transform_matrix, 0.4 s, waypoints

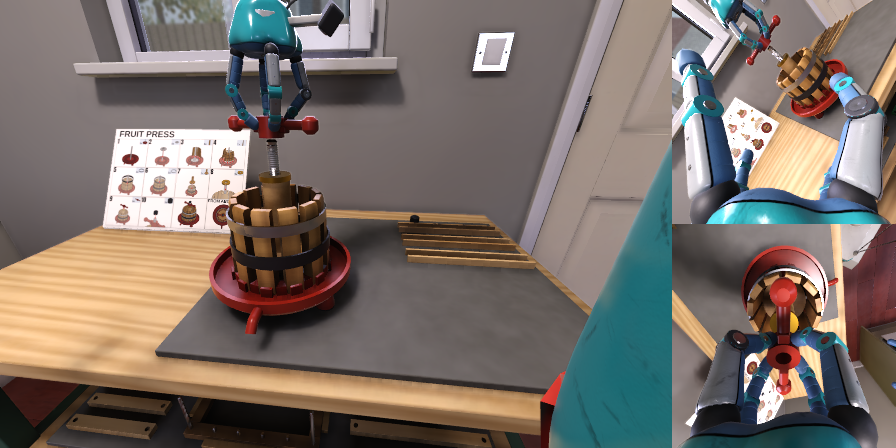R 464 -275 285, 4 1 -100, 43 90 3, 28, tips 0 -19 122, 19 0 122, 0 22 122, -23 0 123. L 457 12 216, 13 -98 -13, -99 -12 -8, 120, tips 0 67 123, 93 0 112, 0 -66 123, -93 0 112. Base. Head -46 24. Camera 141 -67 298, 63 -66 -41, -72 -70 0
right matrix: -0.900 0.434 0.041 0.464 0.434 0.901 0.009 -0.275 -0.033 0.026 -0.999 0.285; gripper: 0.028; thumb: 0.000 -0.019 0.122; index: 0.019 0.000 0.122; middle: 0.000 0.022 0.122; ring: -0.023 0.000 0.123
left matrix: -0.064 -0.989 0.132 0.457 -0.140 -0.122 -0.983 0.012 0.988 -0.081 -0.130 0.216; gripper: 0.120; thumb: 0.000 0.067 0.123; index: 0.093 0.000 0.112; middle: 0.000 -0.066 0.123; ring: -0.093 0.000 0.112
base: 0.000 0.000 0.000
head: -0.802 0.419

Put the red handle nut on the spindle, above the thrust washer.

right matrix: -0.900 0.434 0.044 0.464 0.435 0.901 0.008 -0.275 -0.036 0.027 -0.999 0.262; gripper: 0.013; thumb: -0.001 -0.002 0.113; index: -0.007 0.003 0.106; middle: -0.003 -0.010 0.101; ring: 0.009 0.003 0.102
left matrix: -0.064 -0.989 0.132 0.457 -0.139 -0.122 -0.983 0.012 0.988 -0.081 -0.130 0.216; thumb: 0.000 0.066 0.123; index: 0.095 0.000 0.109; ring: -0.095 0.000 0.109
